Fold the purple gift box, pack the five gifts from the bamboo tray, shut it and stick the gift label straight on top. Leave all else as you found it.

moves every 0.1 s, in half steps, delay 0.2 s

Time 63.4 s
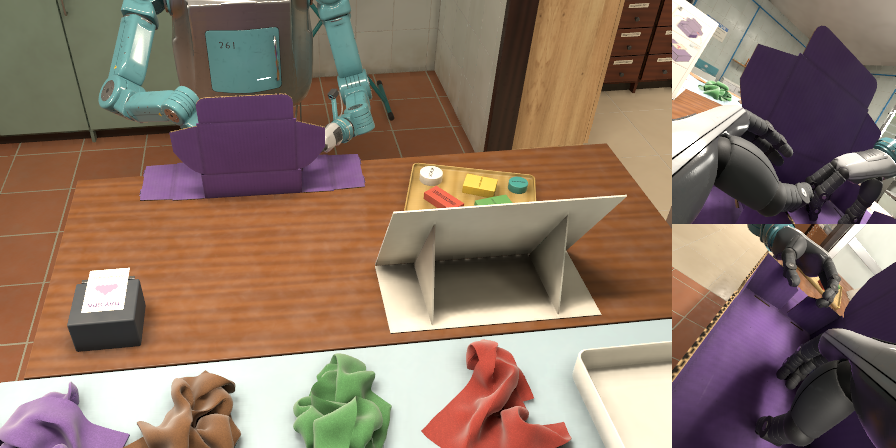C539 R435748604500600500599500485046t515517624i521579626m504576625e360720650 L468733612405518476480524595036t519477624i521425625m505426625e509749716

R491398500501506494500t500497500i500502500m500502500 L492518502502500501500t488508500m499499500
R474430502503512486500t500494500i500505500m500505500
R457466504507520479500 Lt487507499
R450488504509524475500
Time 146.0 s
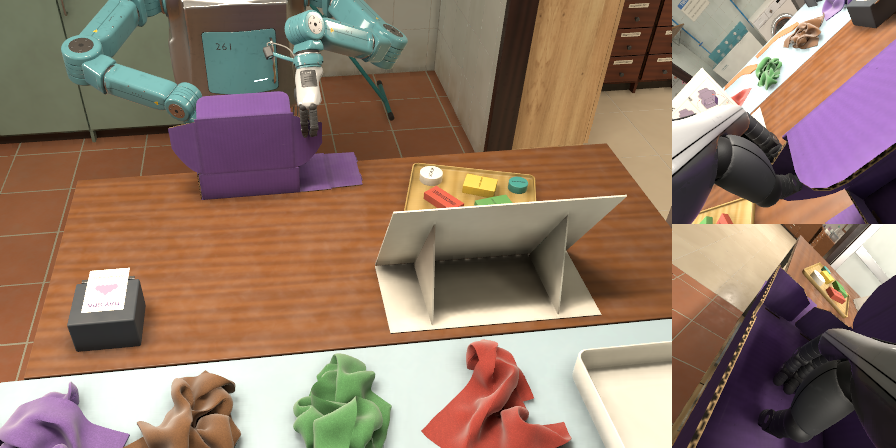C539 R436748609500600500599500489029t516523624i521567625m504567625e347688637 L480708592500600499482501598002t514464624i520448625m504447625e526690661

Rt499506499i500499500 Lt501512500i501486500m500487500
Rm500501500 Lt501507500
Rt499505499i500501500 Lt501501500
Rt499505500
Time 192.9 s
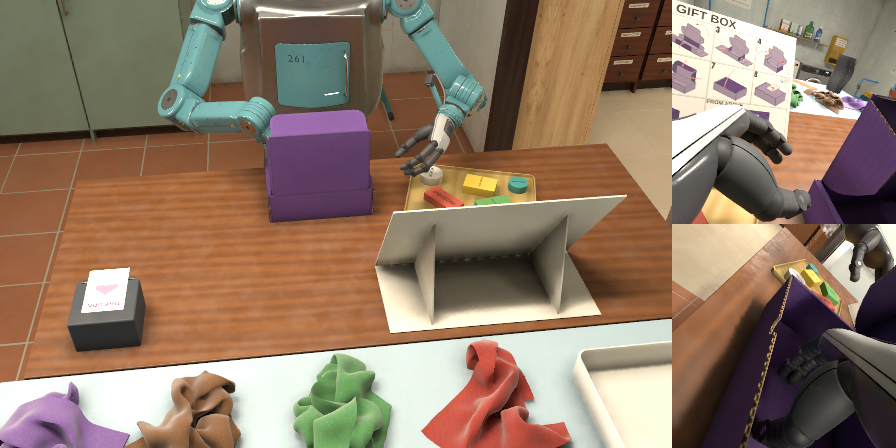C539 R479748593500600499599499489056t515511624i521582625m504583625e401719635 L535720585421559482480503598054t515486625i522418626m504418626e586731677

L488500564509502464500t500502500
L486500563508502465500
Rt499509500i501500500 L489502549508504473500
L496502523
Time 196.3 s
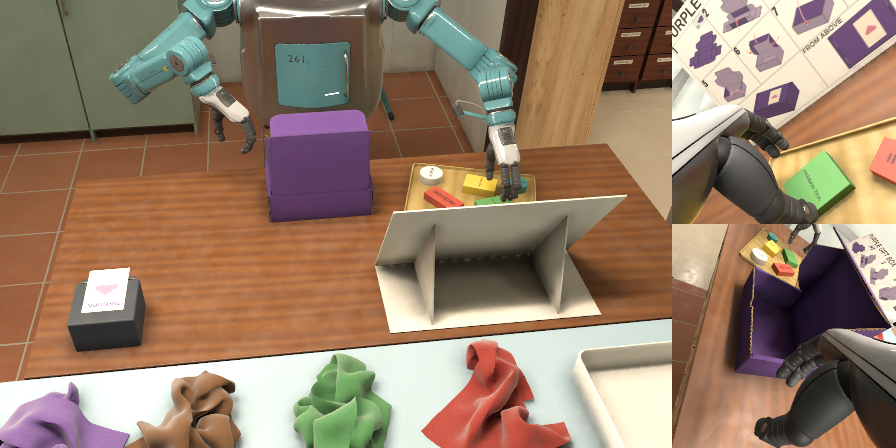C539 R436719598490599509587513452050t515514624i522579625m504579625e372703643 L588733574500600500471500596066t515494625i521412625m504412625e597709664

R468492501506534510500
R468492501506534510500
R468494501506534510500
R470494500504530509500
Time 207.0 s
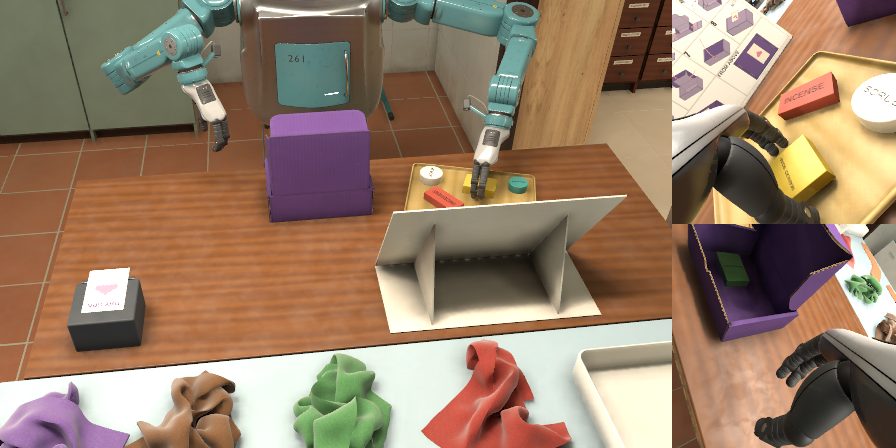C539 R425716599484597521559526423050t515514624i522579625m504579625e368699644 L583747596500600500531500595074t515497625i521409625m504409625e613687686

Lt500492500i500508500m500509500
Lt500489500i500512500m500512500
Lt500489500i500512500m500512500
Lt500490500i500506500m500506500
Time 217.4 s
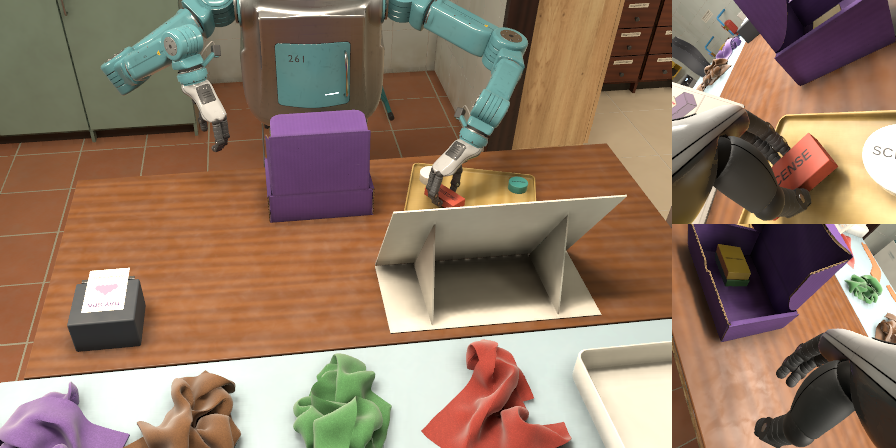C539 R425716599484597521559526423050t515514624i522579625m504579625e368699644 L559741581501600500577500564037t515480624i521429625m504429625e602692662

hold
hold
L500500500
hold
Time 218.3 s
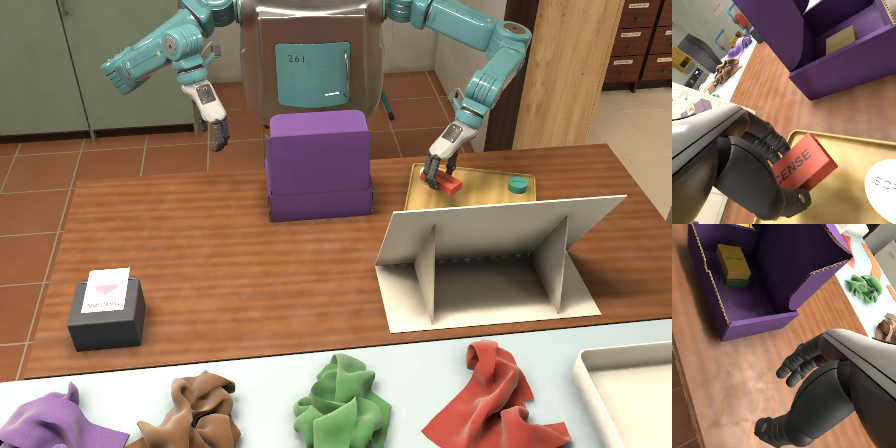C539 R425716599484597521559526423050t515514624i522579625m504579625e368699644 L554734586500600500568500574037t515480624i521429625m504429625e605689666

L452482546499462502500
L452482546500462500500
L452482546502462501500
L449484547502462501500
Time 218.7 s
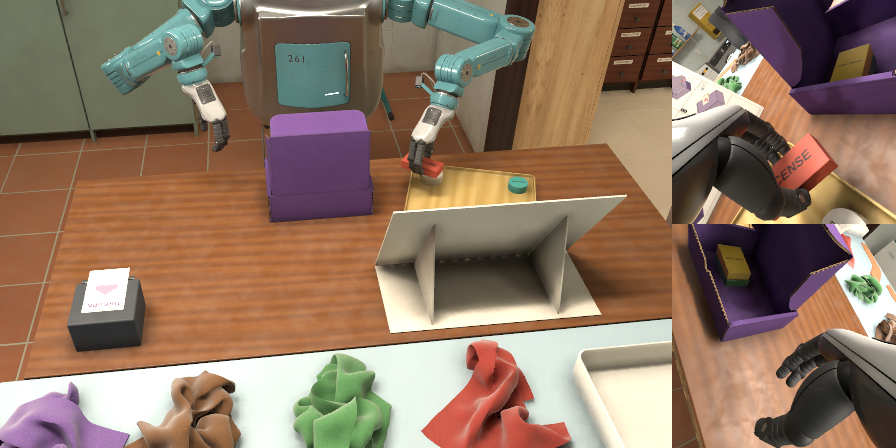C539 R425716599484597521559526423050t515514624i522579625m504579625e368699644 L544730596500600499545501589037t515480624i521429625m504429625e607688669

L450484545501462503500
L444484544499462502500e474502456
L433482543500462500500t500484497m501506498
L418484533500468500500
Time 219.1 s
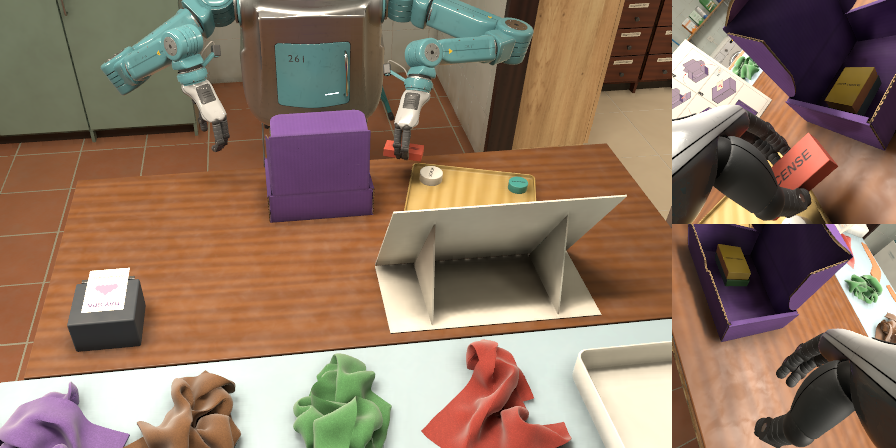C539 R425716599484597521559526423050t515514624i522579625m504579625e368699644 L535727604500600499522501597037t515480624i521429625m504429625e605689666

L404488516500476500500
L395494500500486500500
L390498488e389504416
L406502464502494501500e403498435
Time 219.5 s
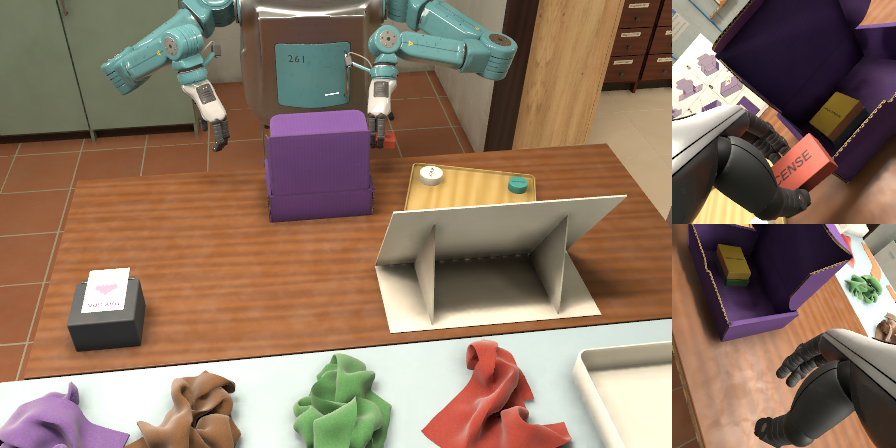C539 R425716599484597521559526423050t515514624i522579625m504579625e368699644 L515724610500600498501502600037t515480624i521429625m504429625e586691645

L432508433503488499500
L460518412502484501500
L480532407502482501500
L495546426502486501500
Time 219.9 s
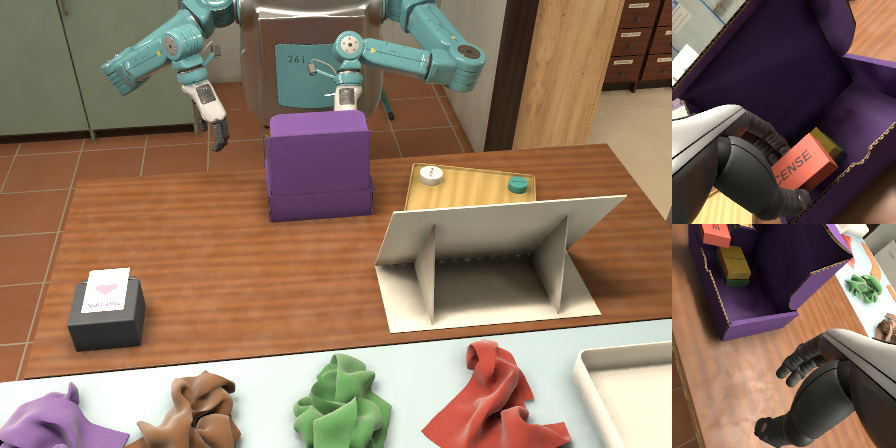C539 R425716599484597521559526423050t515514624i522579625m504579625e368699644 L499726598500600500493500600037t515480624i521429625m504429625e569691634

L502556460
L503548486
L504528497
L501508498497500501500t500492499i500505499m500503499
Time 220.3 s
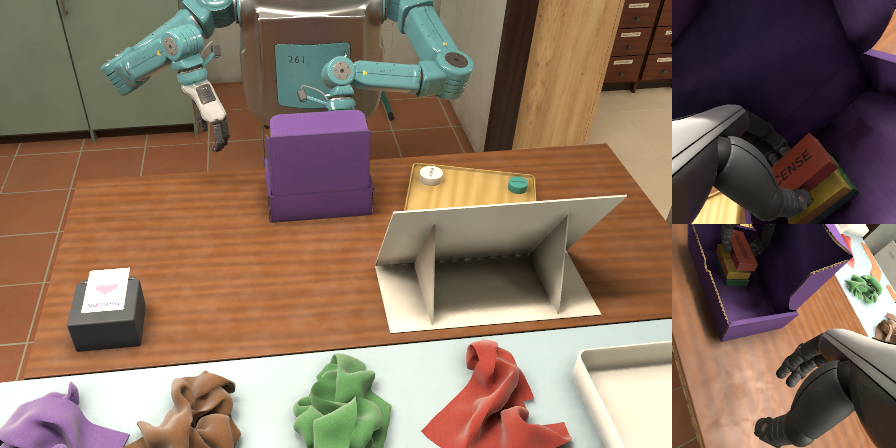C539 R425716599484597521559526423050t515514624i522579625m504579625e368699644 L498735588500600501487499599037t515480624i521429625m504429625e565696634

Lt500499500i500501500m500501500
Lt500501500i500499500m500499500
Lt500501500i500498500m500498500
Lt500501500i500497500m500497500
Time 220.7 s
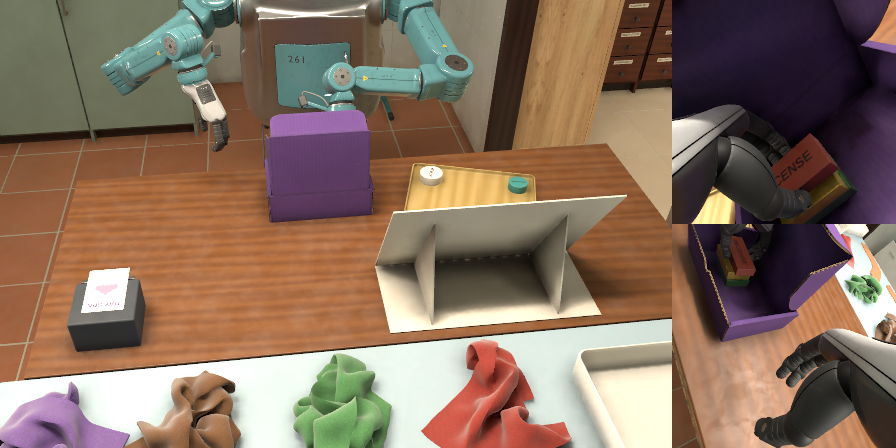C539 R425716599484597521559526423050t515514624i522579625m504579625e368699644 L498736588500600500487500599039t515482624i521428625m504428625e565697634

Lt500502500i500497500m500497500
Lt500506500i500494500m500493500
Lt500504500
Li500496500m500496500
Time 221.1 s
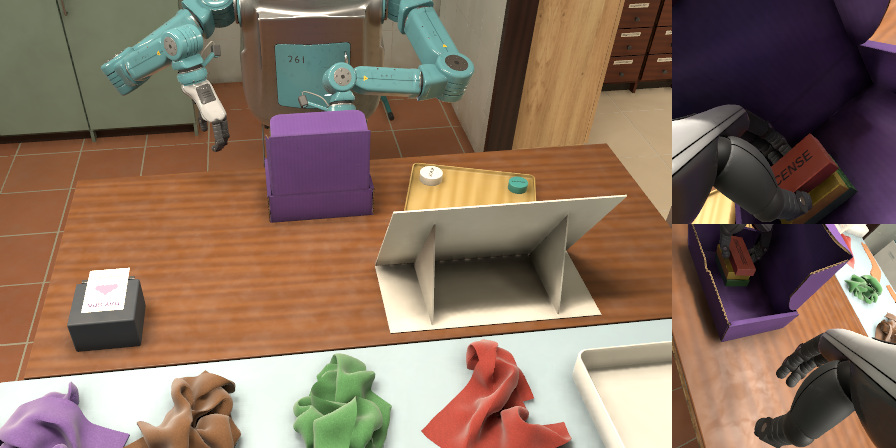C539 R425716599484597521559526423050t515514624i522579625m504579625e368699644 L498736588500600500487500599046t515485624i521424625m504424625e565697634

hold
hold
hold
L502460508e505474496
L501428523500504500500e508458493
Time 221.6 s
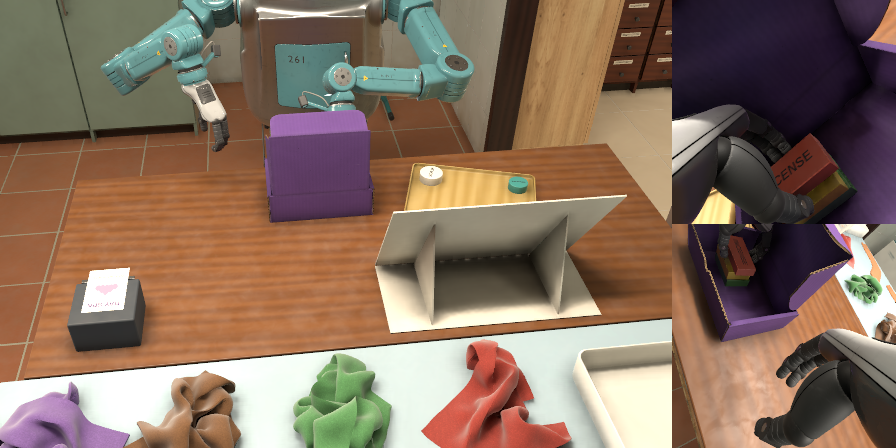C539 R425716599484597521559526423050t515514624i522579625m504579625e368699644 L498736588500600500487500599052t515487624i522420625m504420625e565697634

L501436556498512499500
L508468584498516499500
L527486592500516500500
L546490582500514500500
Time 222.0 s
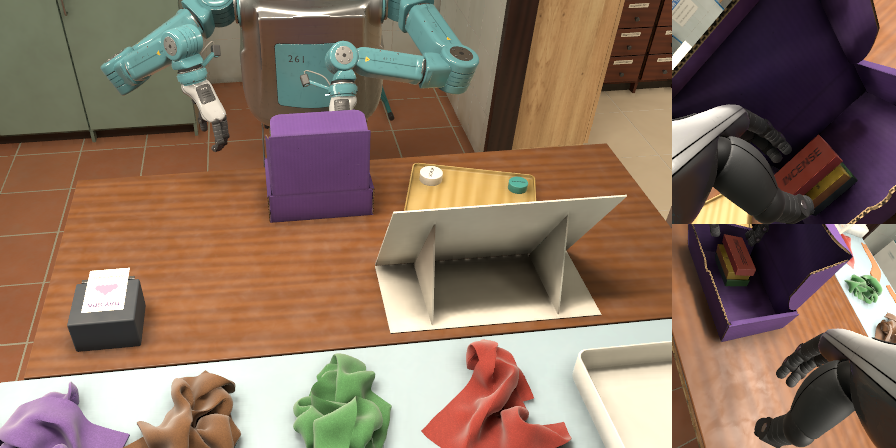C539 R425716599484597521559526423050t515514624i522579625m504579625e368699644 L499725598500600498494502600052t515487624i521420625m504420625e569691634

L572496556500508500500
L594500529e594490561
L604504514503498499500
L605506508503494499500t501502500i500497500m500498500
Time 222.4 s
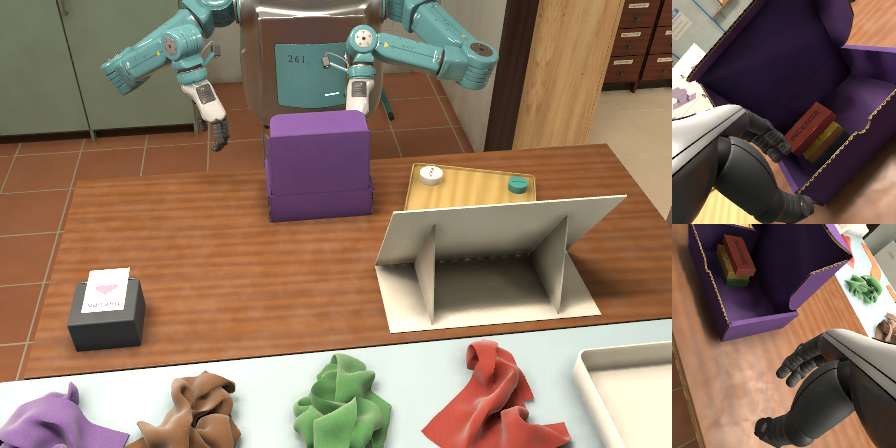C539 R425716599485597521559526423050t515514624i522579625m504579625e368699644 L513724610500600497500503600052t515487624i521420625m504420625e585691643

L603512500503484499500t501507500i500492500m500492500
L599520490503474499500t500509500i500490500m500490500
L592526482502468501500
L588528477500464500500t500504500
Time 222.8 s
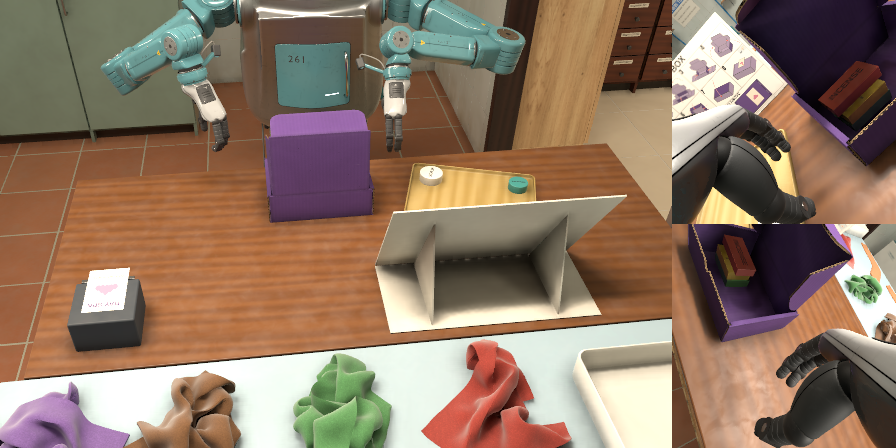C539 R425716599485597521559526423050t515514624i522579625m504579625e368699644 L534726610500600499490501599065t515493624i522413625m504413626e601690659

L585528478501464498500m500499500e523494538
L580526480501466498500
L551516487500478500500
hold
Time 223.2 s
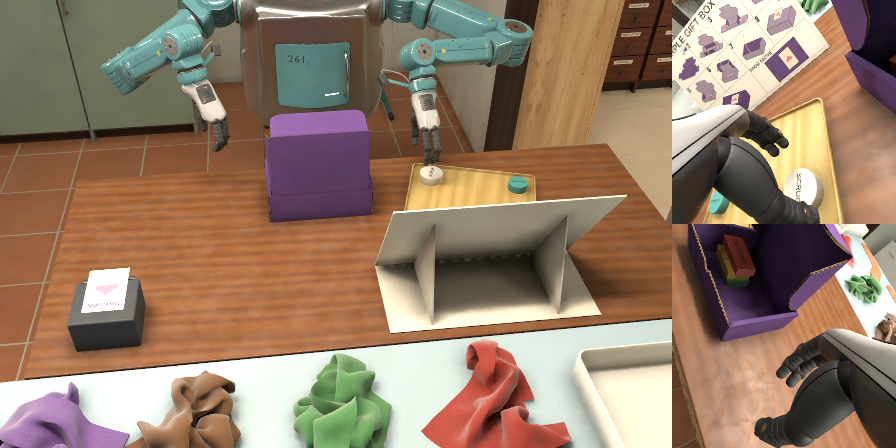C539 R425716599484597521559526423050t515514624i522579625m504579625e368699644 L552732606500600500465500594072t515497624i522410625m504410625e606689668

hold
L500500500
L500500500
L499518502
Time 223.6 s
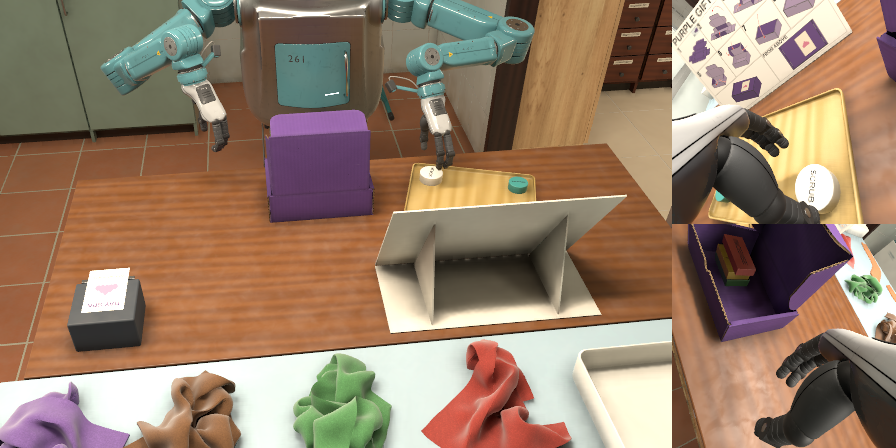C539 R425716599484597521559526423050t515514624i522579625m504579625e368699644 L555733605500600500462500592072t515497624i522410625m504410625e607690669

L496552503
L496570503
L497564501
L500542500
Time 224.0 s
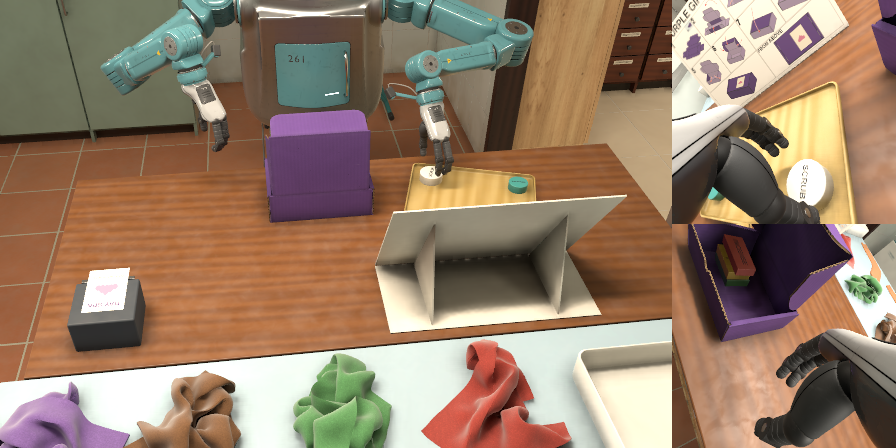C539 R425716599484597521559526423050t515514624i522579625m504579625e368699644 L554742606500600500462500592072t515497624i522410625m504410625e606693670

L500520500
hold
hold
Lt500494500i500506500m500505500
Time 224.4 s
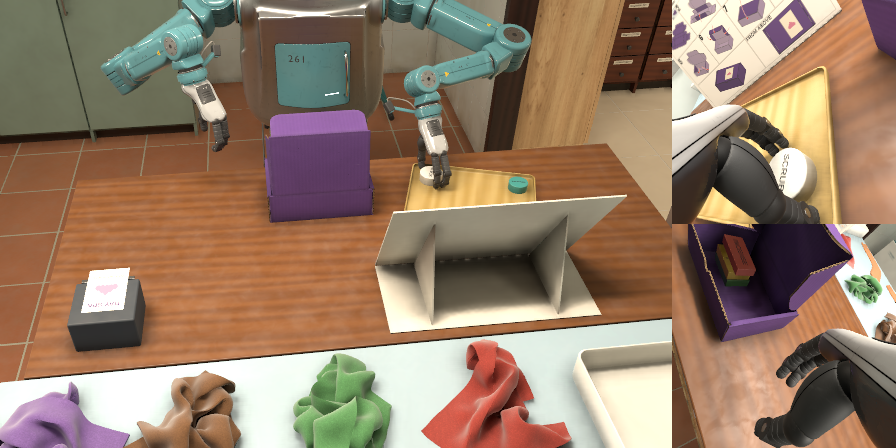C539 R425716599484597521559526423050t515514624i522579625m504579625e368699644 L554747606500600500462500592072t515497624i522410625m504410625e606695670

Lt500489500i500512500m500511500
Lt500488500i500512500m500512500
Lt500499500i500501500m500501500
Lt500495500i499503500m500501500
Lt500490499i499506499m500502499
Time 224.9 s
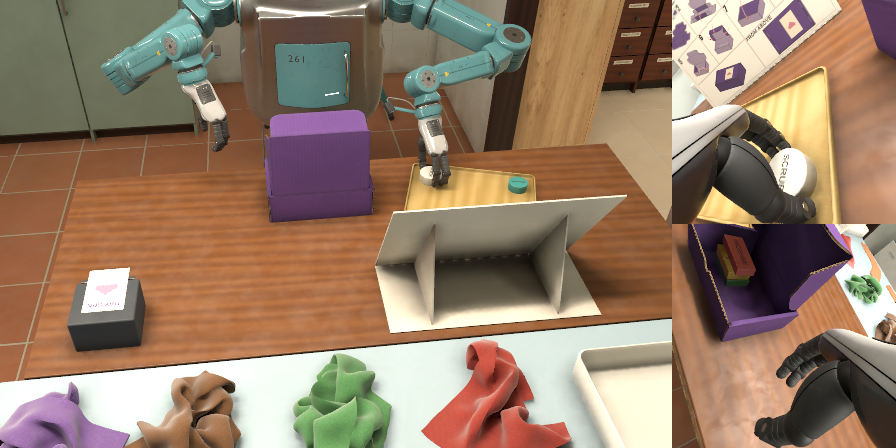C539 R425716599484597521559526423050t515514624i522579625m504579625e368699644 L554747606500600500462500592052t515487624i522421625m504420626e606695670

Lt501483498i499511499m500506499
Lt501486498
L500488500t501485498i500512499m500507499
L500466500t501485498
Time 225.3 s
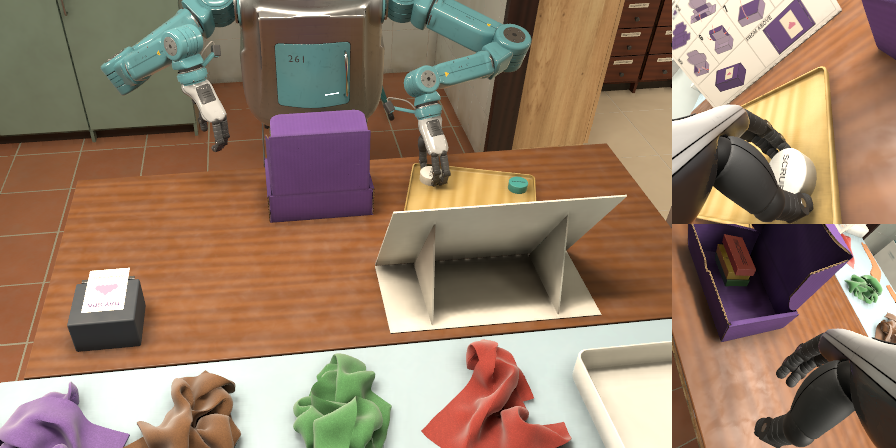C539 R425716599484597521559526423050t515514624i522579625m504579625e368699644 L554747606500600500462500592049t515485624i521421625m504420625e606695670

L500448500
L499442502t501484497
L500456500e503478495
L500478500
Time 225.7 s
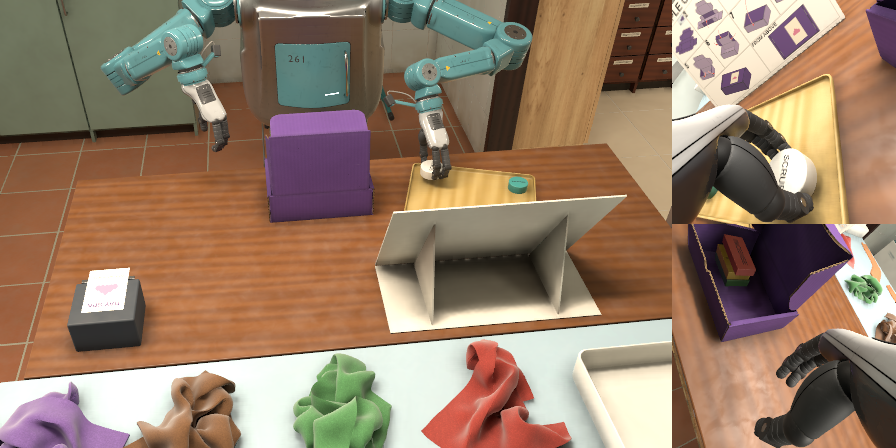C539 R425716599484597521559526423050t515514624i522579625m504579625e368699644 L554740606500600500462500592048t515485624i521422626m504421625e606692670

hold
hold
hold
L464484508500516500500
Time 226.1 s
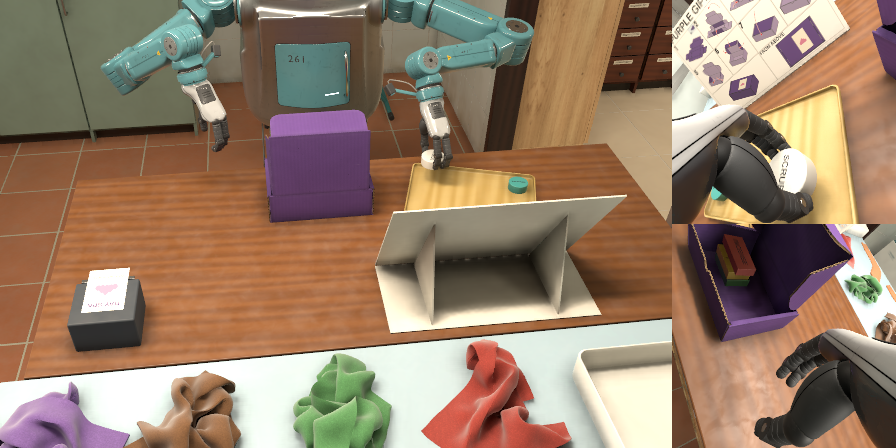C539 R425716599484597521559526423050t515514624i522579625m504579625e368699644 L554735606500600500462500592048t515485624i521422626m504421625e606690669

L430470516498530499500
L412462520498536499500
L409464521500536500500
L404466516500534500500e462492440
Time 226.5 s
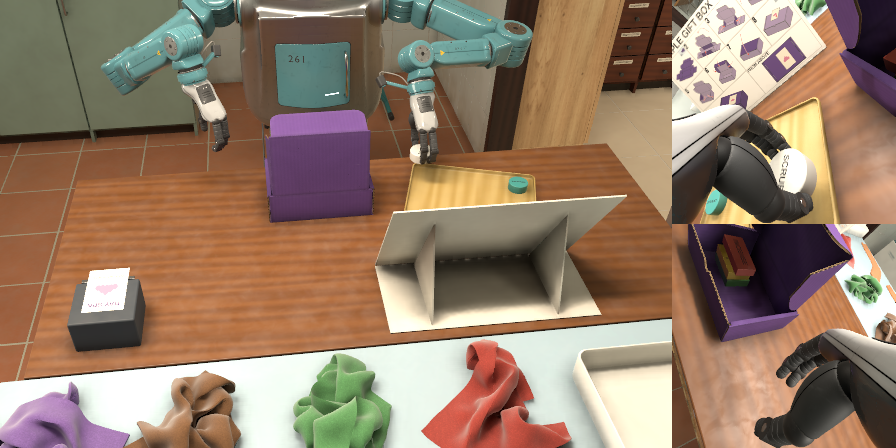C539 R425716599484597521559526423050t515514624i522579625m504579625e368699644 L542730608500600499478501598048t515485624i521422626m504421625e603691664

L400472511498530499500e448496433
L394480501500520500500e433504422
L392488493499512502500e412508420
L392496484500506500500e405504423
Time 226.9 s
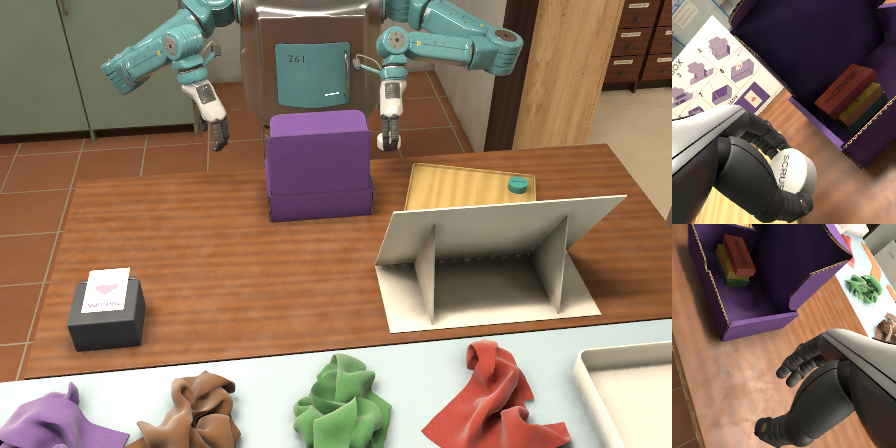C539 R425716599484597521559526423050t515514624i522579625m504579625e368699644 L522724611500600498498502600048t515485624i521422626m504421625e592690650

L393498478500504500500
L398502465502512501500
L406506451502522501500
L413508438499530502500
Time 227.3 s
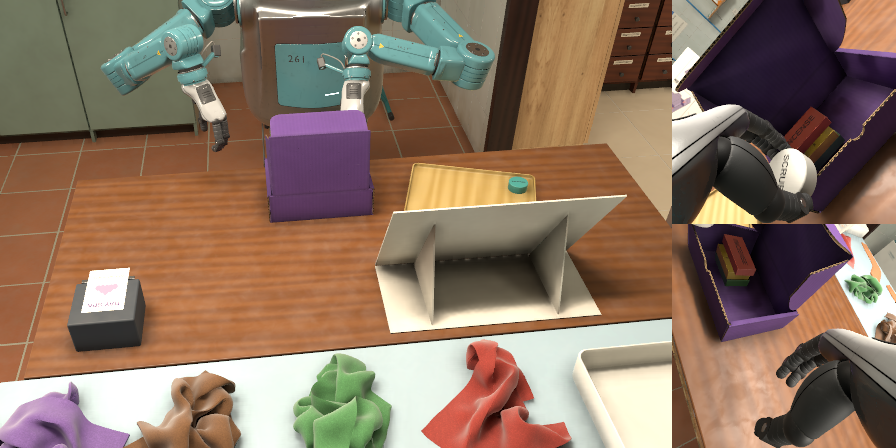C539 R425716599484597521559526423050t515514624i522579625m504579625e368699644 L499724606501600499504501600048t515485624i521422626m504421625e572691636

L417510431499534502500
L423520433500534500500
L433534438500532500500
L460564457499520502500e473524499
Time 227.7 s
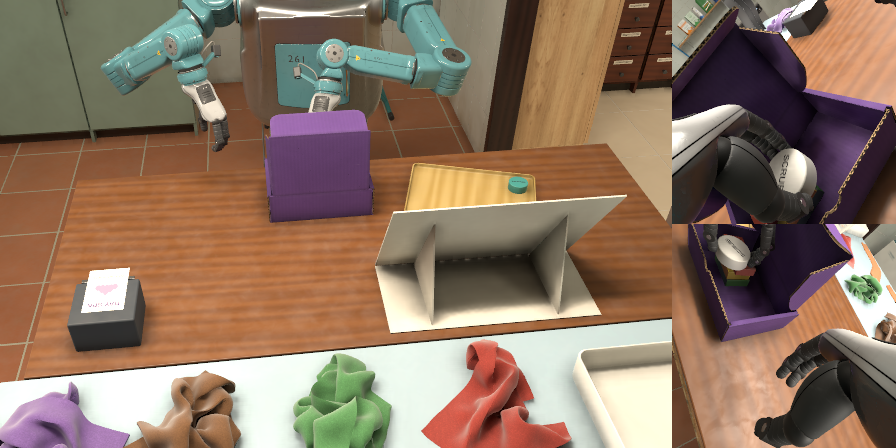C539 R425716599484597521559526423050t515514624i522579625m504579625e368699644 L482727593501600500527499596048t515485624i521422626m504421625e559692631

L486590479e495540509
L502590492e504544514
L504572497
L503540499
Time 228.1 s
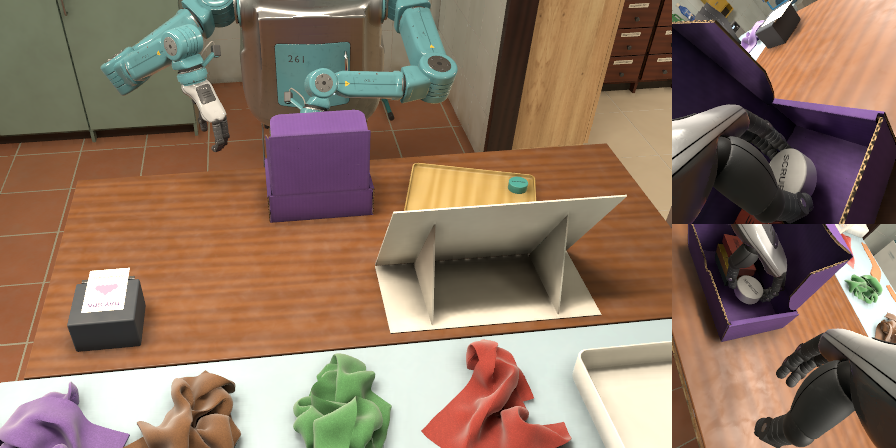C539 R425716599484597521559526423050t515514624i522579625m504579625e368699644 L476742587501600500535499594048t515485624i521422626m504421625e555698632

L503516499t501488499i500508499m500504500
Lt500496500i500503500m500501500
Lt500501500i500499500m500499500
Lt500501500i500498500
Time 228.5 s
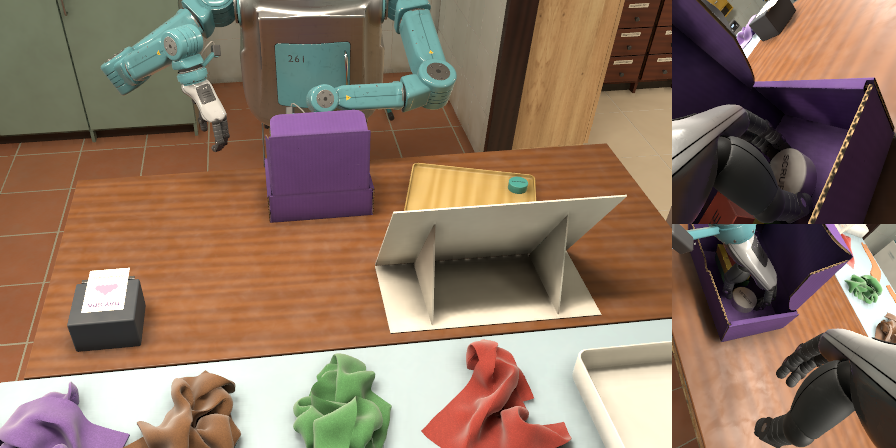C539 R425716599484597521559526423050t515514624i522579625m504579625e368699644 L476747587500600500535500594050t515486624i521422626m504421626e555701633

Lt500501500i500498500m500498500
Lt500502500i500498500m500497500
Lt500505500i500494500m500494500
Lt500507500i500493500m500494500
Lt500505500
hold
